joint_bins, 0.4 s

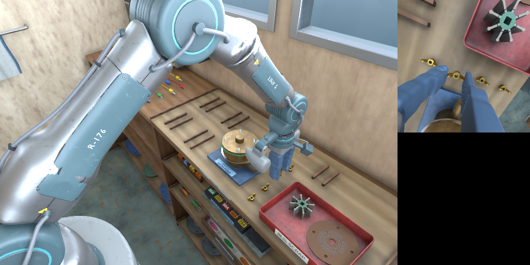R joints 2 48 93 0 40 -98, 627 -25 50, -1 0 -100, -100 -10 1, 31. Torso joints 234. Base. Camera 162 -356 676, 41 65 -64, 80 -59 -8

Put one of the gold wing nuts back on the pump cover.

124 102 128 128 153 169 70 128 128 128 128
